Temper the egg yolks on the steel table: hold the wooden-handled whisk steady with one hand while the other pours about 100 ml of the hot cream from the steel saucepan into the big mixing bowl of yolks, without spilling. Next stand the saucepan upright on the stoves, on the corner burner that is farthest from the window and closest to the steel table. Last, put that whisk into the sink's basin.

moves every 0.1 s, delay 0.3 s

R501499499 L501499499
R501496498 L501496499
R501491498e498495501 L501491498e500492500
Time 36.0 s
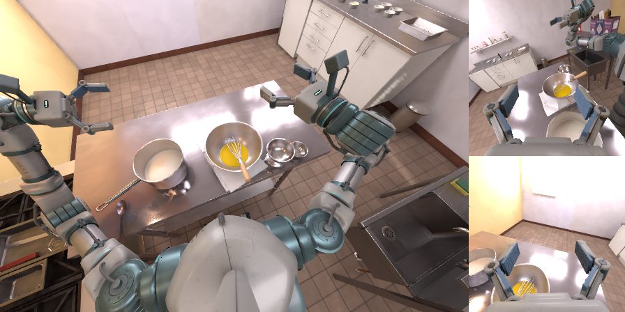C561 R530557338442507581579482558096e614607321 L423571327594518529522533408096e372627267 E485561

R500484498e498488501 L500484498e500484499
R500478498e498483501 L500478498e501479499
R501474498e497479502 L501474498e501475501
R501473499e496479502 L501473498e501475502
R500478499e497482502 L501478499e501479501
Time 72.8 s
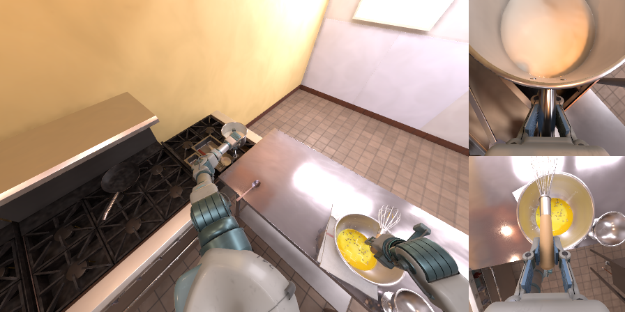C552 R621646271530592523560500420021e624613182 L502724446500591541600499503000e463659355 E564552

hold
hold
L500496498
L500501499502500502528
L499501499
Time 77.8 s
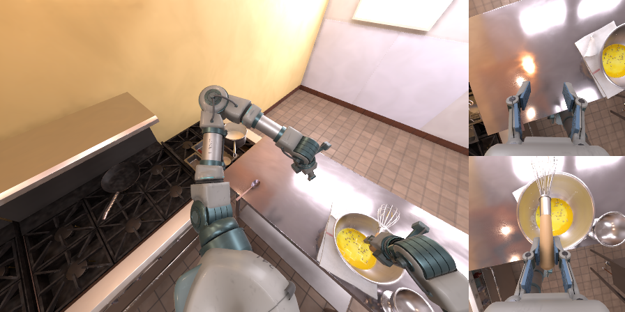C552 R620646273530592523560500420021e623613184 L577639340539590521546501411059e485572361 E564552

B505493484
B509487474
B512482463
B514477453
B517473445
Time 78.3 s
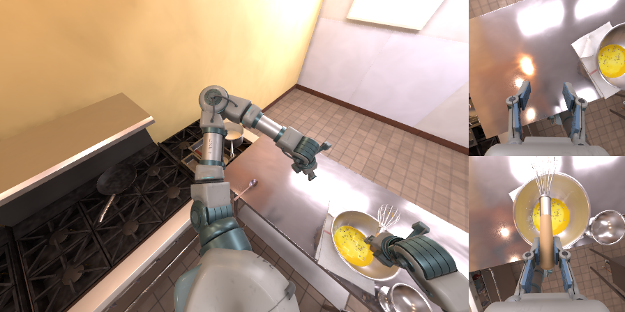C552 R621646271531592522560499420021e626613181 L578639339539590520546500411059e488572359 E564552

B519469438
B521466431
B522464426
L499498498 B523463423
B522463422
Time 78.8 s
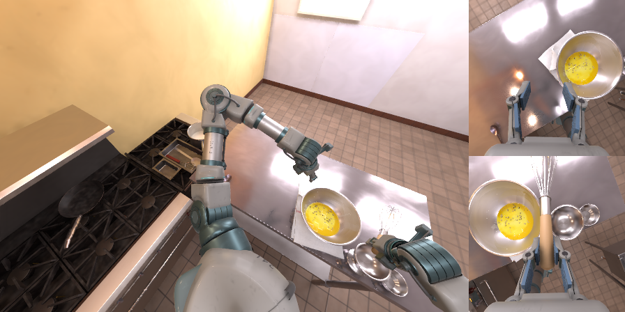C552 R621646270530592523560500420021e624613180 L578639338539590521546501411059e488571358 E564552

B522463422
B522464425
B521465428
B520468433
B518471440
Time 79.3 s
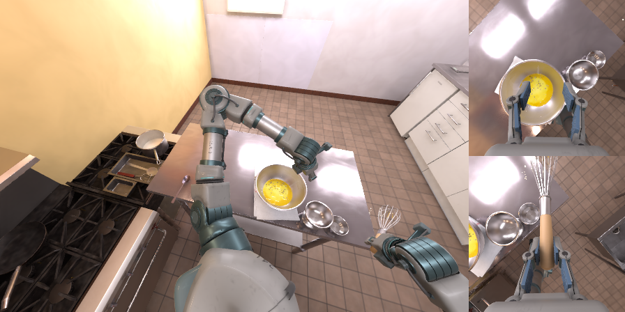C552 R620646272530592523560500420021e623613182 L577639339539590521546501411059e486571360 E564552

B516475448
B513479457
B510484467
B507490477
B504495488
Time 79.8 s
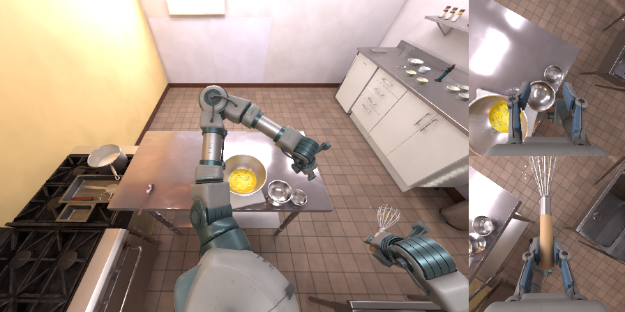C552 R619646273530592523560501420021e622613185 L576639340538590521546501411059e484572362 E564552

B503500494
B506503490
B512506479
B519508467
B525510456
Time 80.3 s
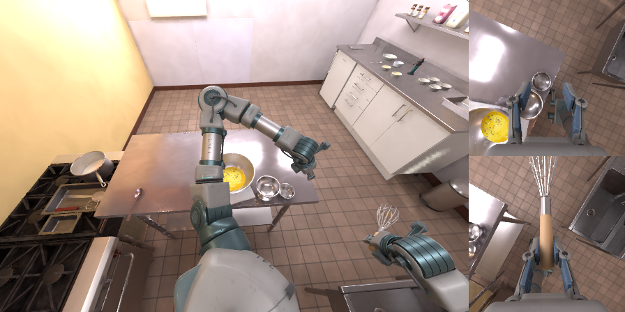C552 R620646274530592523560500420021e623613187 L576638341539590521546501411059e484573364 E564552

B530511447
B535513440
B540515433
B542516428
B544517424
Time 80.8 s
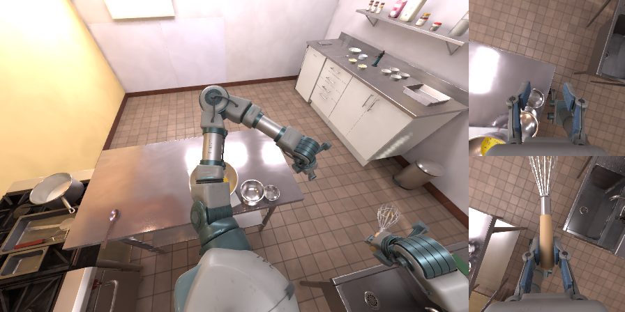C552 R621646273530592523560500420021e624613184 L577639340539590521546501411059e486572361 E564552

B545517422
B546517421
B545516424
B543516426
B540515430
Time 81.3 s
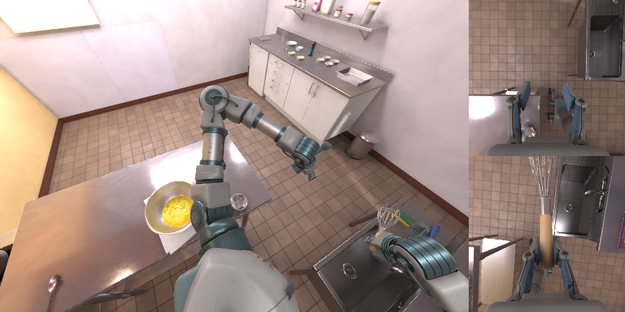C552 R620646272530592523560500420021e624613183 L577639339539590521546501411059e486572360 E564552

B536514437
B532513444
B527511452
B522509462
B516507473
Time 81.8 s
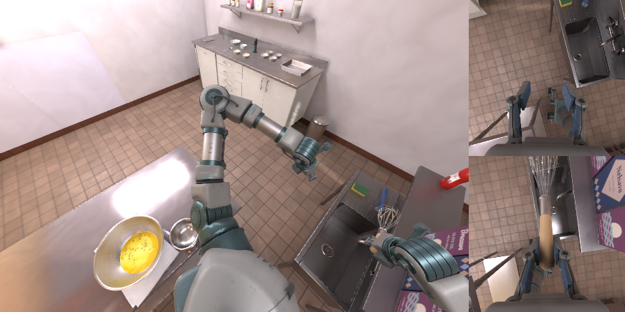C552 R620646271530593523560500420021e623613182 L577639338539590521546501411059e486571360 E564552

B509504485
hold
hold
hold
hold
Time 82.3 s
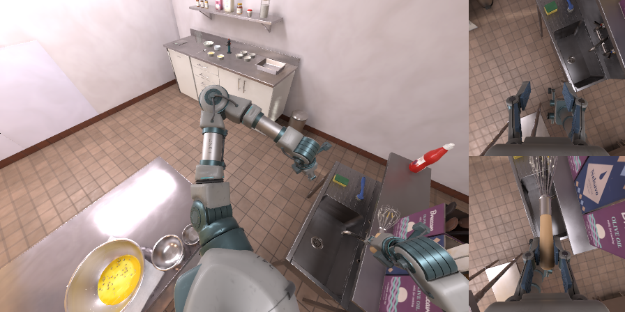C552 R620646271530593523560500420021e623613182 L577639339539590521546501411059e485572360 E564552

hold
hold
hold
hold
hold
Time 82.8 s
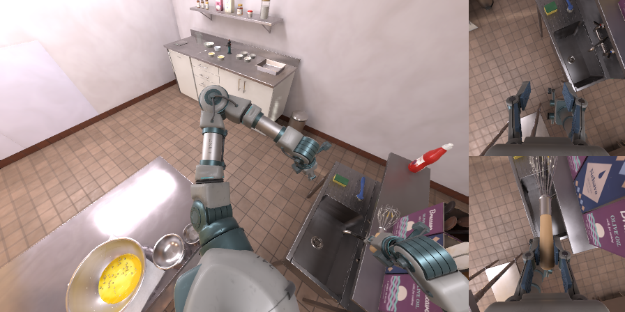C552 R620646272530593523560500420021e623613184 L577639340539590521546501411059e485572361 E564552

hold
E497501
E480504
E451509
E417515
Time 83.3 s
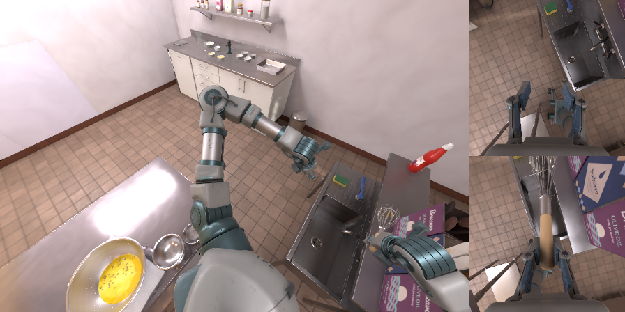C552 R620646273530592523560500420021e623613184 L577639340539590521546501411059e485572361 E563552

E387521
E366525
E356527
E358526
E373524
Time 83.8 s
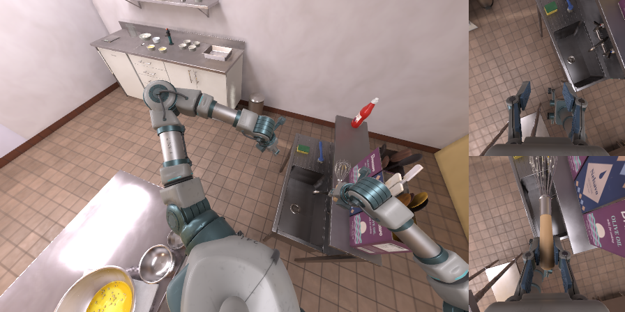C557 R591644320518592534589500454021e632611242 L523637362526590535580501439059e431571342 E538557

E399519
E433513
hold
hold
hold
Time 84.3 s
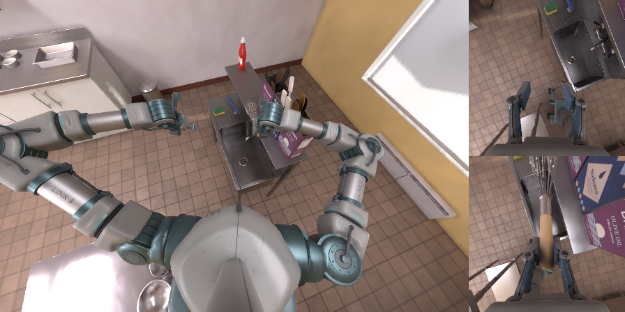C564 R520642357494592538599500516021e600609319 L441635350500590544600501499059e379568279 E501564

hold
hold
hold
R500499499
R495503500500499500500
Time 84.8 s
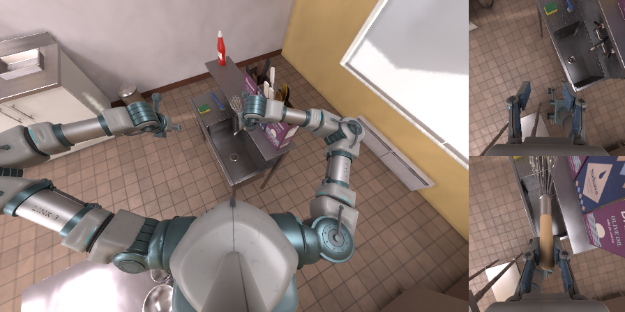C564 R514642358492592537598500521021e596609324 L435635347497590544600501504059e377568273 E498564

R488508501500498500500
R479515502500497500500
R471521504500496500500
R466527506500496500500
R464531507501495501500
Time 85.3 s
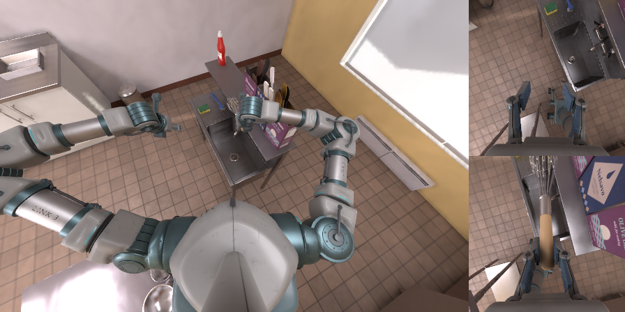C564 R508646359491593536597500524021e591611327 L435635347497590544600501504059e377568273 E498564

R465535507501495501500
R469536508500495501500
R473538508500496501500
R477540508501496500500
R481540509501496500500
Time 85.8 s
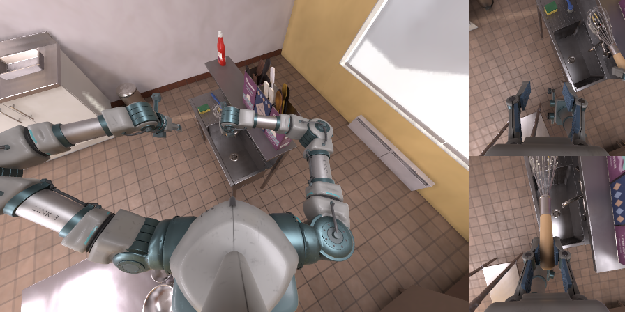C564 R490665364489593534595500532021e575620330 L435635347497590544600501504059e378568273 E498564

R484541510500496501500
R489542510
R493543510501498501500
R496543510501498501500
R500542510501498501500
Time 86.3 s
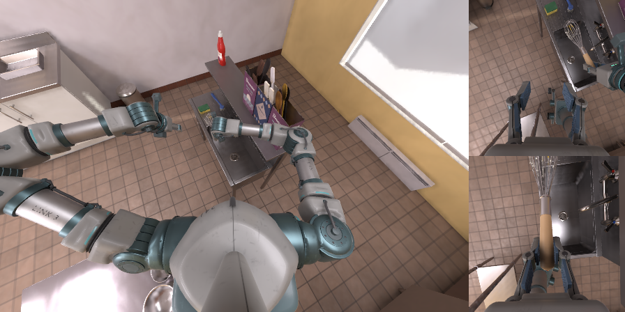C564 R479688370487594533593500538021e564632329 L436635347497590544600501504059e378568273 E498564

R503542510
R507541510501499500500
R509540509
R511539510
R512538510
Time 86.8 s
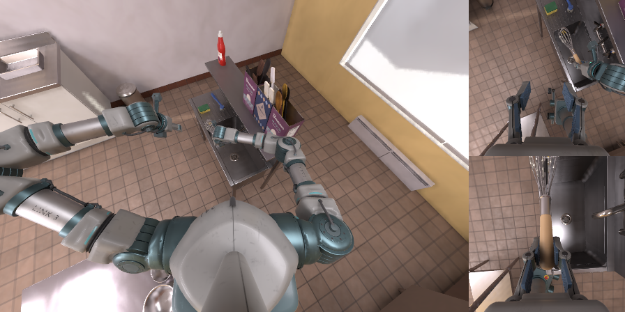C564 R479712376486593533591500541021e558643325 L436635347497590544600501504059e378568273 E498564

R513538509
R514538509
R514538509
R514537509
R512533508
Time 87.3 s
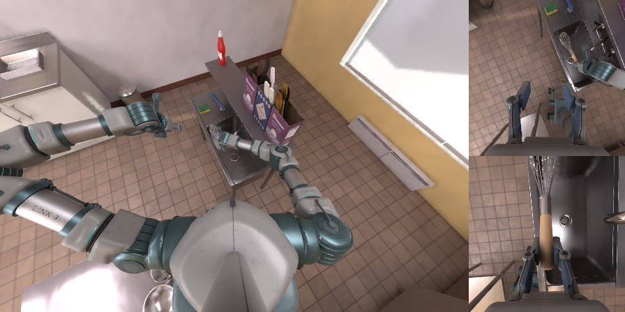C564 R484734382486593533591500541021e552653320 L436635347497590544600501504059e378568273 E498564

R509524506
R507515504
R505506501
R503500498500500500500
hold
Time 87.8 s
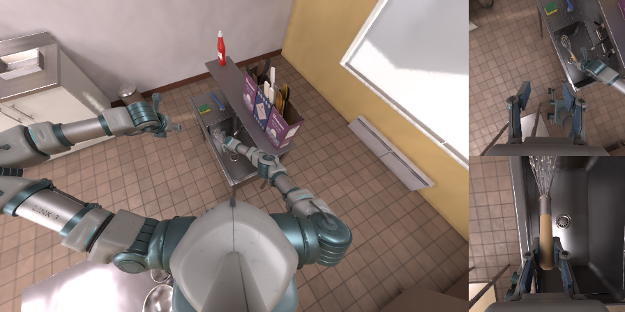C564 R489751386485593533591500541021e539659313 L436635347497590544600501504059e378568273 E498564

hold
hold
hold
R502497498 L501499499
R502500498e497503500 L501502499e503500500
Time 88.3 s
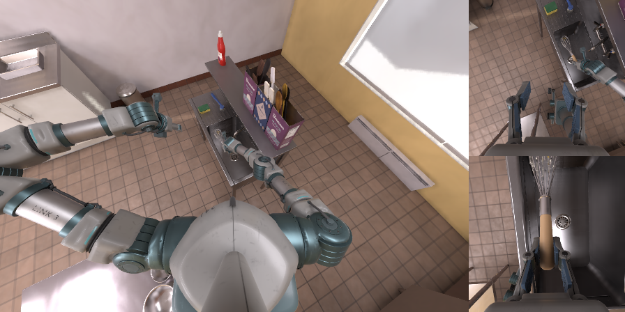C564 R489752387486593532591500541021e537659312 L436635347497590544600501504059e378568273 E498564

R502506497e498508500 L501507498e505501499
R502510498e498513500 L501511498e505505499
R501513498e498517500 L502515499e505510499
R501518498e494520499 L502519499e505514500
R502522498e488521496 L501523499e504516501
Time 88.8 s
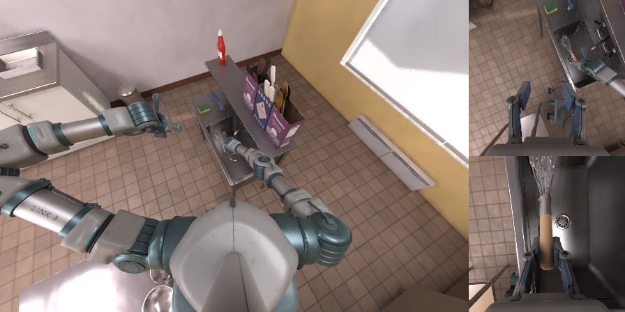C564 R490752387486593533591500541021e537659312 L436635347497590544600501504059e380565272 E498564

R501523498e478520491 L501524499e504516502
R501521497e483520493 L501523498e503517501
R501518497e493520498 L501520498e502518501
R502517497e500521500 L501518499e502518501
R502516497e506521503 L502517499e502517501
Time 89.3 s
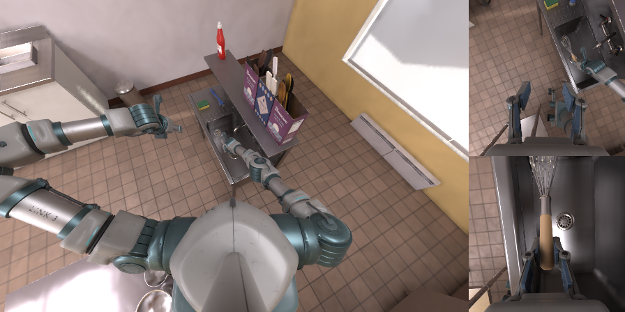C564 R489753386485593532591500541021e531659309 L436637347497590544600501504059e382562272 E498564

R502516497e509521504 L502517499e502517501
R502516498e503520502 L501518499e502518501
R502517497e502520502 L501518498e501519501
R501516497e503520502 L501518498e501519502
R501516498e503520502 L501517499e501518502
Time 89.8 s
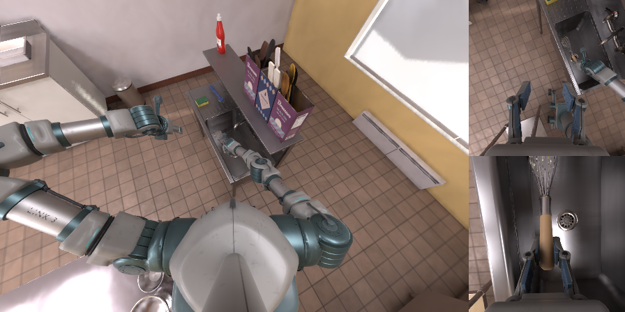C564 R490754385486593532591500541021e533659309 L436637346497590544600501504059e383560270 E498564

R502516498e505521503 L502517499e502518502
R502517498e503521502 L502519499e501519502
R502517497e502520503 L501519499e501519502
R501517497e503520503 L501518498e501519502
R501515498e505520504 L501516498e501519502
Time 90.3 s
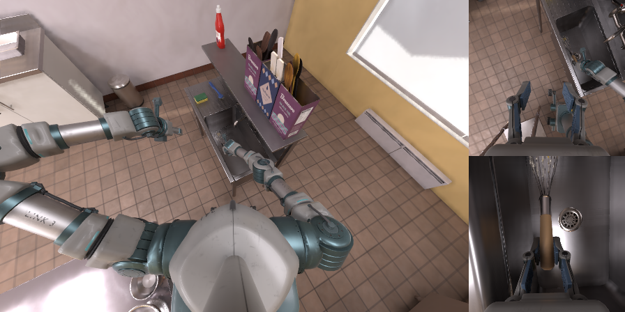C564 R490754383486593532591500541021e536660309 L436637344498590544600501504059e384559268 E498564

R502517497e504521503 L501518499e501519502
R501516498500500501500e504520503 L501517499e501518503
R501516498e503520503 L501517499e501519502
R501516498e503520503 L501517499e501519503
R501516498e503520504 L501517499e501518503
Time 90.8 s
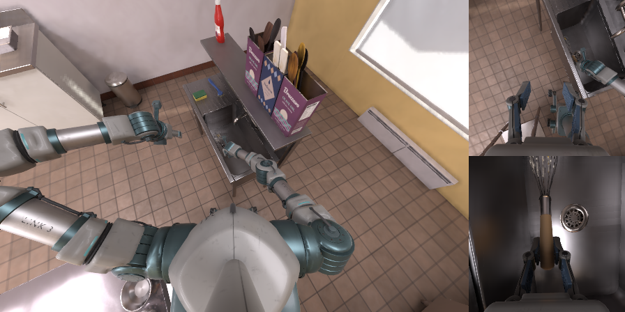C564 R490754379485593532591500541021e540660308 L436638340498590544600501504059e384558265 E498564

R502516498e503520504 L501517499e501518503
R502516498e502520504 L501517499e501519502
R501516498e501520504 L501517499e501519503
R501516498e502520504 L501517499e501519502
R502514499e505520505 L501514499e500518501
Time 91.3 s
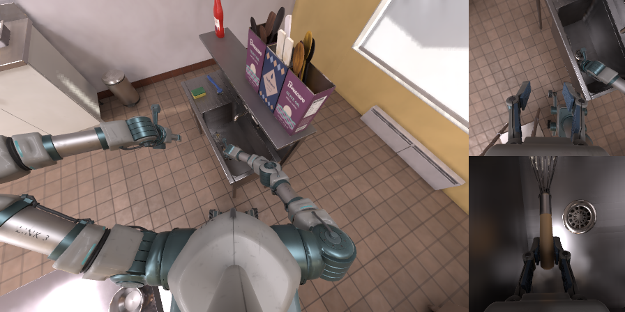C564 R490754374485593533591500541021e544661305 L436637336497590544600501504059e384557261 E498564

R502511499e508519507 L501511498e500518500
R501505499e505513505 L501507498e501512500
R501500500e499506502 Le502504501
hold
hold
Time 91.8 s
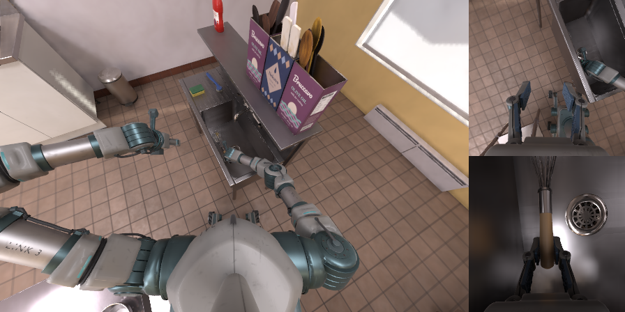C564 R490751368485593533591500541021e550660303 L436635329498590544600501504059e385556253 E498564

L501499499
hold
hold
R501500498
R501502498
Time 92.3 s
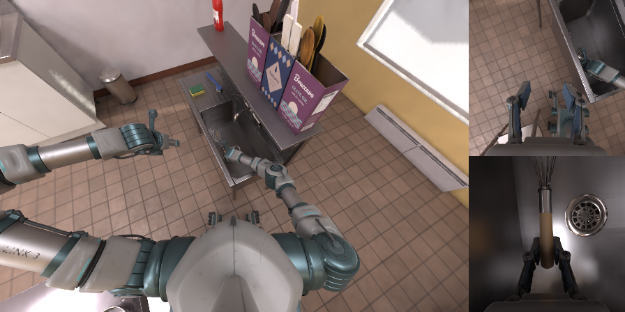C564 R490751368485593532591500541021e549660303 L436635329498590544600501504059e385555253 E498564

R501504498
R501504498
R501504498
R501504499
R501503499
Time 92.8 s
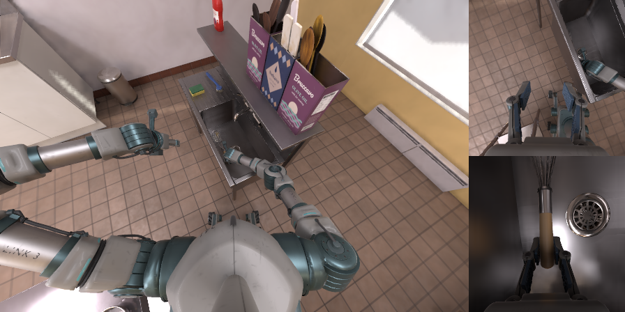C564 R490753368485593533591501541021e547661302 L436635329498590544600501504059e385555253 E498564

R501503498
R501504498
R501498498
hold
hold
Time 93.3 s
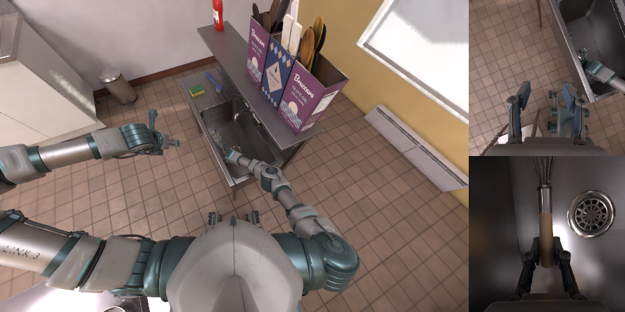C564 R490756369485593533591500541021e543662300 L436635329498590544600501504059e385555254 E498564

hold
hold
hold
R501498498500500500529
hold
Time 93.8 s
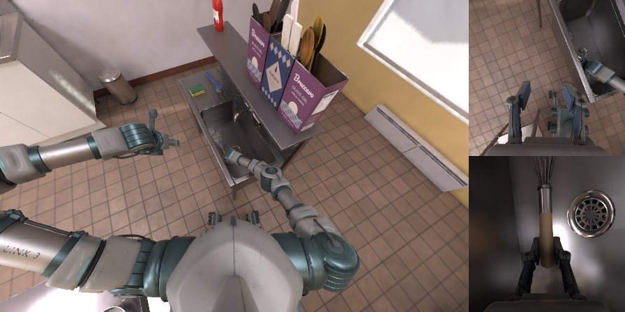C564 R490756369485593532591500541021e544662300 L436635329498590544600501504059e385555254 E498564

hold
hold
hold
hold
hold
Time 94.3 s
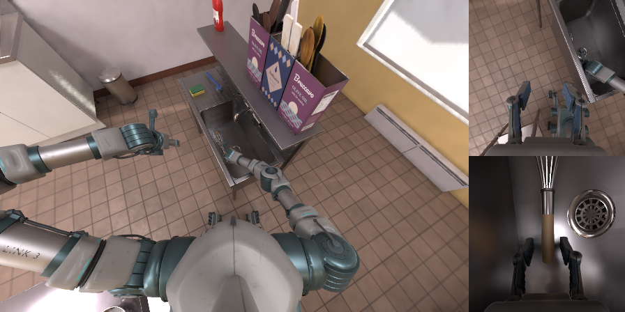C564 R490756368485594532591500541050e544662300 L436635329498590544600501504059e385555253 E498564

R501494499
R501490499
R501487499
R501486499
R501489498
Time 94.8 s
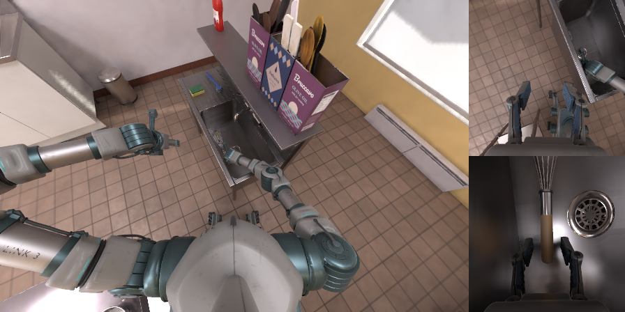C564 R490754368485594532591500541050e546661301 L436635329498590544600501504059e385555253 E498564

hold
hold
R501498499
R501496499 L501496499
R501492500501500500500e496495498 L501492499e502494501
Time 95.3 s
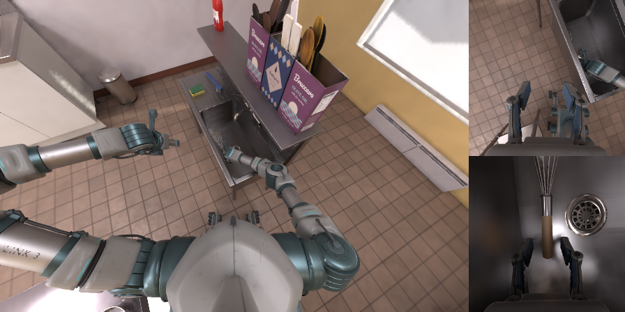C564 R490751368485593532591500541050e550660303 L436635329498590544600501504059e385555253 E498564

R501487500e494490496 L501488498e503487500
R501483499e492486495 L501484498e504483501
R501480498e491483494 L501481498e504480501
R500476499e492479495 L501477499e504477500
R500473499e495477497 L501474499e504477499
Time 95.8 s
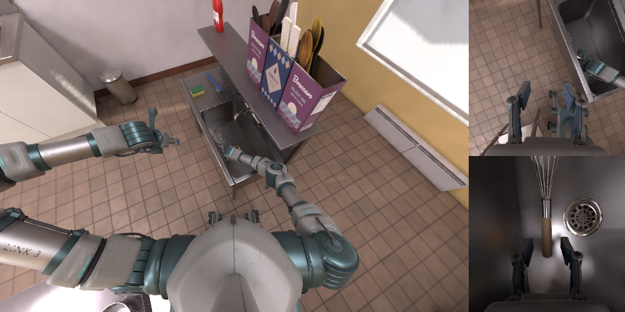C564 R490750371485593533591500541050e549660305 L436634331498590544600501504059e386554255 E498564

R501474498e497478497 L501474499e503478499
R502477498e494480496 L501477499501500500500e502479500
R502479499e492480495 L501479499e502479502
R501479498e491480495 L501479499e503479502
R501478498e492479496 L501479499e503479502
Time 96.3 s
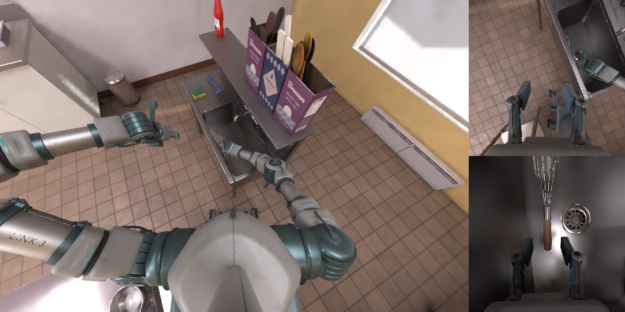C564 R490748377485593533591500541050e548659309 L436633337498590544600501504059e387552259 E498564

R501478498e491479496 L502479499e503479503
R501478498e491479495 L502479499e502479502
R501477498e492479496 L501477499500500500500e502479502
R501478498e491479496 L501478499e502479502
R501477498e492479497 L501478499e502479502
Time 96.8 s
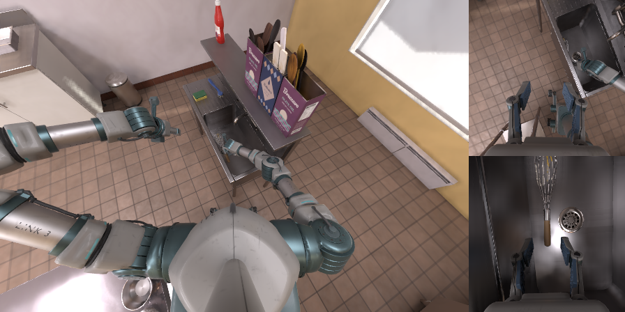C564 R490749382485593533591500541050e545659312 L436633342497589545600501504059e389551263 E498564

R501476498e494478497 L501477499e502479501
R501477498e492479497 L501478499e502479502
R501477498e492479497 L501478499e502479502
R501476498e494478498 L501477499e502479502
R501478498e492479497 L502478499e502479503
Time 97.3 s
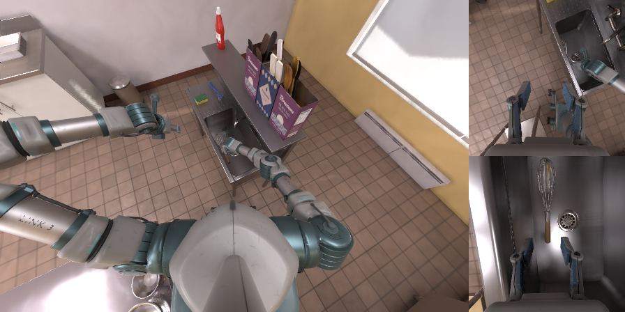C564 R489749385485593533591500541050e543659313 L435633345498590545600501504059e390551266 E498564

R501478498e492479497 L502479498e502479503
R502478497e493479497 L501479498e501480502
R502476498e494478498 L501477499e501479502
R501476498e494478498 L501477499e501479502
R501477498e494479498 L501477499499500500500e502479502
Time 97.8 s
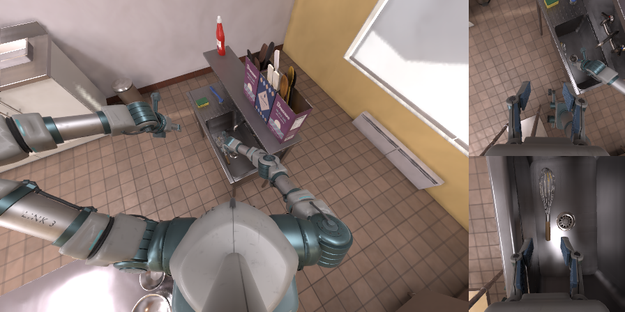C564 R489749386485593533591500541050e542658314 L436634346497589545600501504059e390550267 E498564

R502477497e496479499 L501477499e502479502
R502477497e496478499 L502477499e501479502
R502476498e494478499 L502478498e501479502
R501478498e490479496 L501480498e502479503
R501482498e484481493 L501483499e502479505
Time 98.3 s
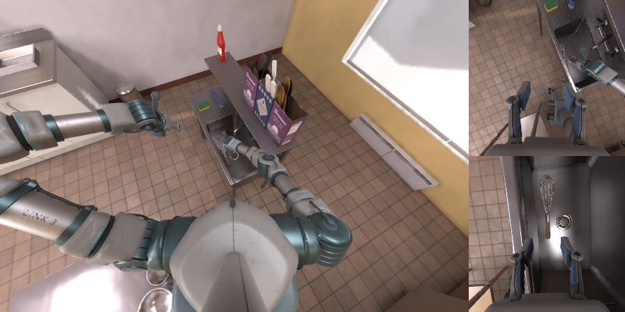C564 R489749386485593533591500541050e541658314 L435633347498590544600500504059e391549268 E498564

R501487497e487486495 L502488499e502486504
R502491498e494492498 L502492499e501493502
L501496499e501499501
R502496498500500500500 L501497499
hold
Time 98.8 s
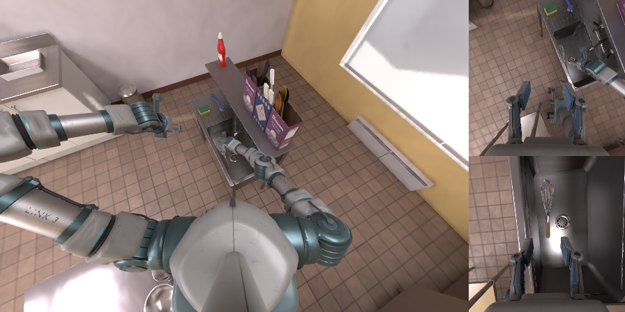C564 R489751387485593533591500541050e538659313 L436636347498590544600501504059e392549269 E498564

hold
hold
hold
hold
hold
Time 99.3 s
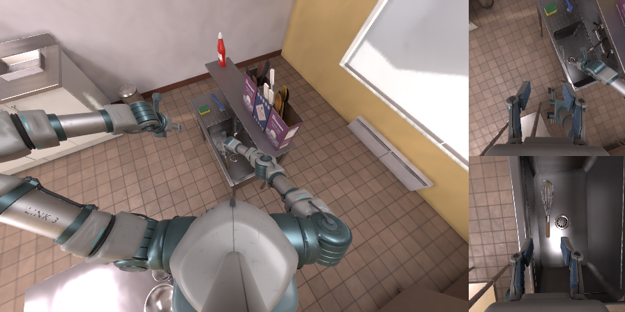C564 R489751387485593533591500541050e539659313 L435635347498590544600501504059e392549269 E498564

hold
hold
hold
hold
hold
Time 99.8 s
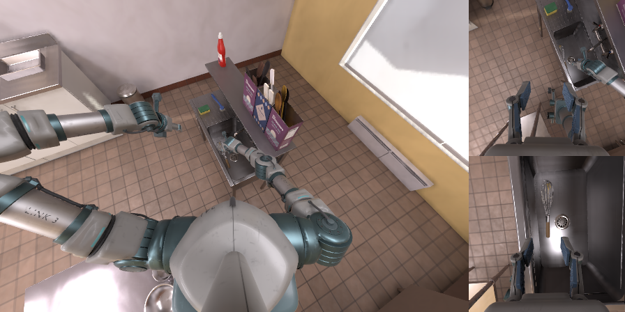C564 R489751387485593533591500541050e539659313 L435635347498590544600501504059e392549268 E498564

hold
hold
hold
hold
hold
